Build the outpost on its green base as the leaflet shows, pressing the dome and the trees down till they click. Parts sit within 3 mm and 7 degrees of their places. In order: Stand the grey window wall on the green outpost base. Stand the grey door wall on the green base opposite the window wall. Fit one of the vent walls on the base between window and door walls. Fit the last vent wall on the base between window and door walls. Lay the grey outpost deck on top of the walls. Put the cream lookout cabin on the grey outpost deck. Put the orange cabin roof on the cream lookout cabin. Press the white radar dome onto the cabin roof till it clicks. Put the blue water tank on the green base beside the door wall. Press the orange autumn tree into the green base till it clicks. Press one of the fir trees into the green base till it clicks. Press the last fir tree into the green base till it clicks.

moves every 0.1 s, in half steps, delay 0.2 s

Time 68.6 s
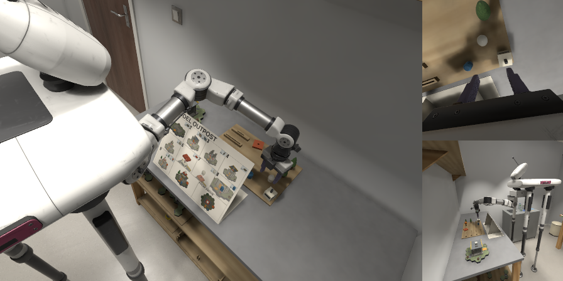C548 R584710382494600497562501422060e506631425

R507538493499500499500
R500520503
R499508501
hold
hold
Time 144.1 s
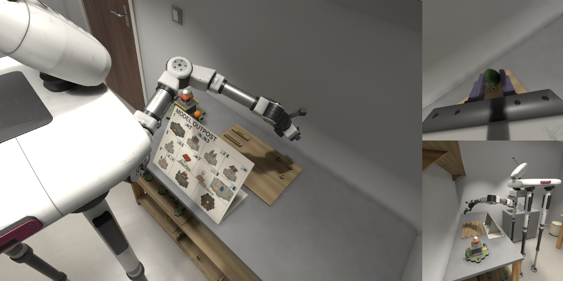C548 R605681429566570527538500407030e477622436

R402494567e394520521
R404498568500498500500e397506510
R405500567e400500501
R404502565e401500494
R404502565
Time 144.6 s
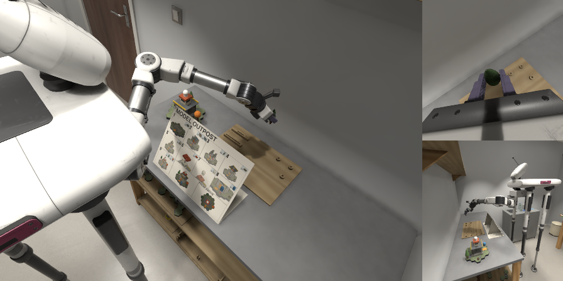C548 R580677446566570527538500408030e450624440

R404500568
R405500567500498500500
R404502568
R404500565
R402500567
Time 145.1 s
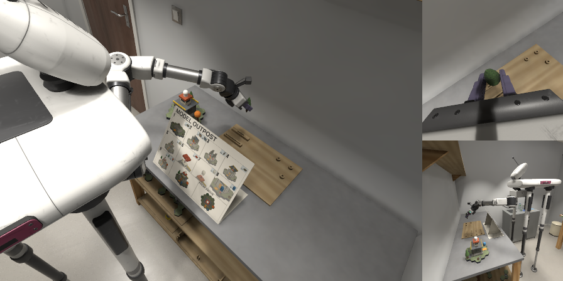C548 R555677463565570528539500408030e425627436

R404500568
R404502568500498500500
R404502565
R404500565
R402500567
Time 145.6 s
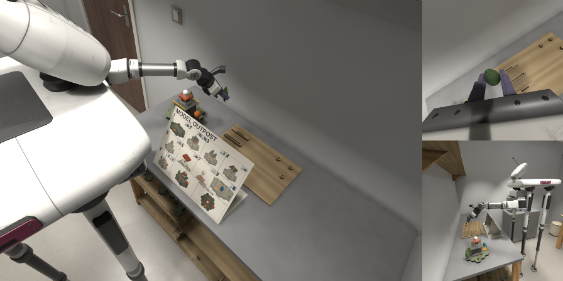C548 R530678481565571528540500408030e406634429

R402502567500498500500
R405500567
R405502567
R404504565
R402508567
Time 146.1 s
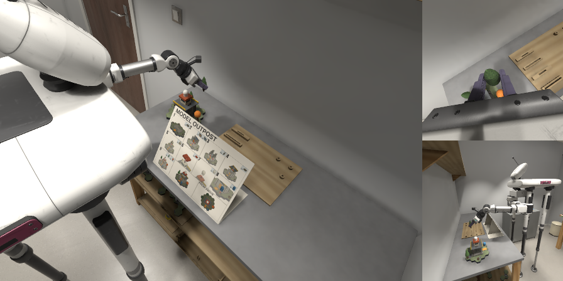C548 R505678498565570528541499409030e396643423

R407518565501498501500
R410532562
R421556554
R435578545500498500500
R453598533
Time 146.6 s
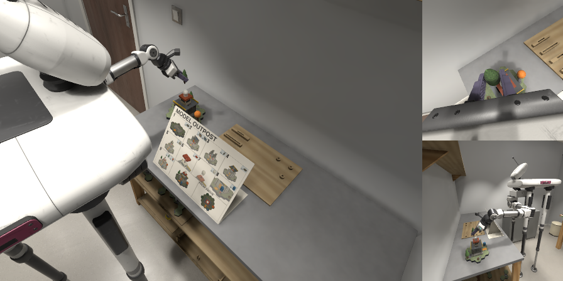C548 R479685515565571529541500409030e394652421

R467608521
R482608513
R490598507
R496576501
R497552500
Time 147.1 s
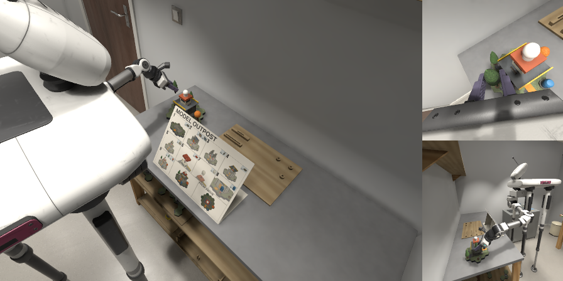C548 R471711521565571529541499409030e396667421

R500526500
R500512500
hold
hold
hold
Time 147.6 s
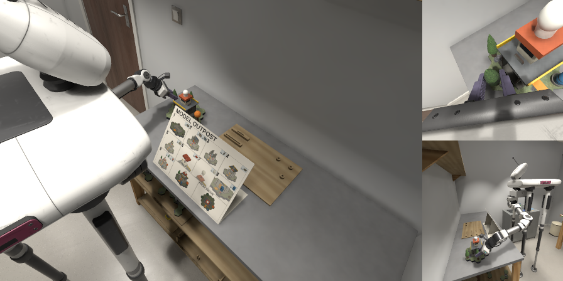C548 R470718521564571529542500409030e396671420

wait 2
R501506499501500501500
R501510499503500503500
R501514499504500504500
R501514499
R501520499501500501500
R500522500
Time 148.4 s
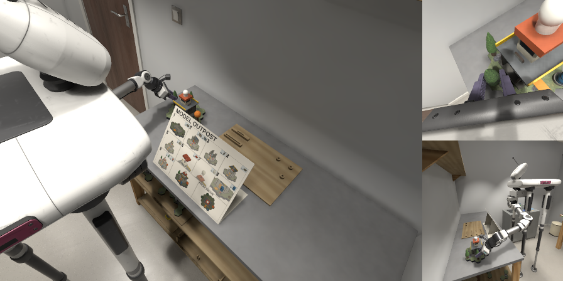C548 R471720520563571531541502409030e396672420

R500518500
R500512500
R500512500
R500518500
R500528500
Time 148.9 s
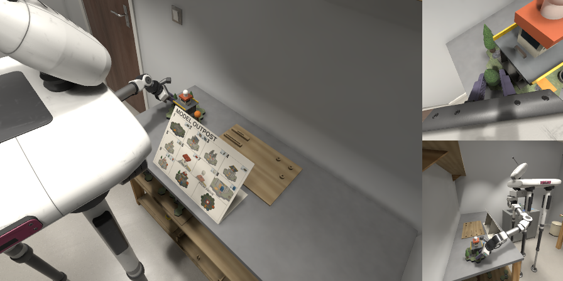C548 R471724520563571531541503409030e397674420

R500534500
R500536500
R500532500
R500522500
R500510500
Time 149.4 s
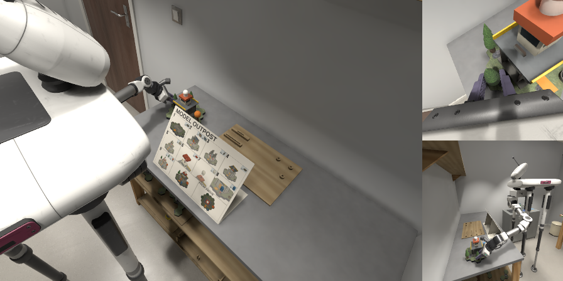C548 R471725520564570532541503409031e397675419

R500502500
R500494500
hold
R500492500
hold
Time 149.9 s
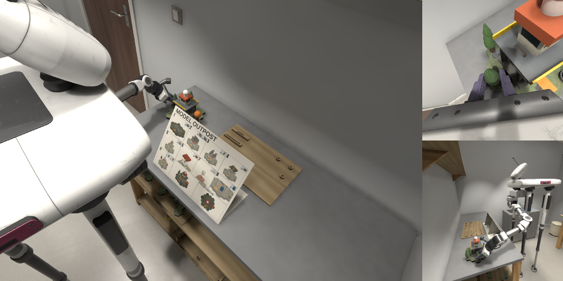C548 R471725520563572531541503409030e397674420

hold
hold
R500498500
R500502500501498499510
hold
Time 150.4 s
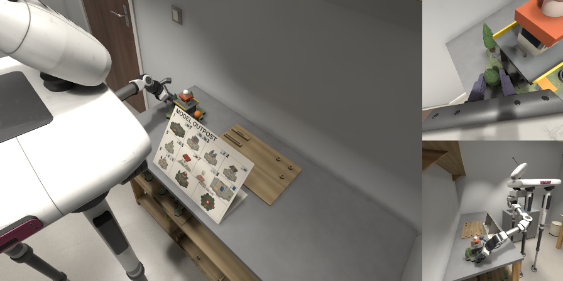C548 R471724520562572531541503409030e397673420

hold
R500500500500500500500
hold
hold
R496498499
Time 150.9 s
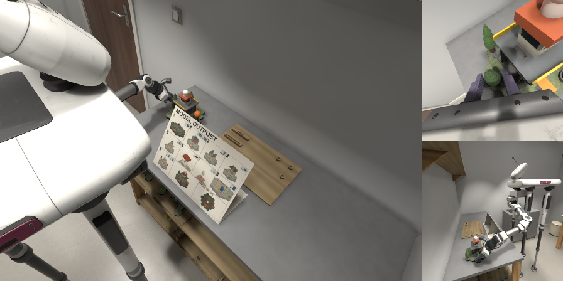C548 R471724520563571531541503409040e397674420

R483482492
R466460483
R450440473
R445428465500500500540
R450424451499500499540e445454453
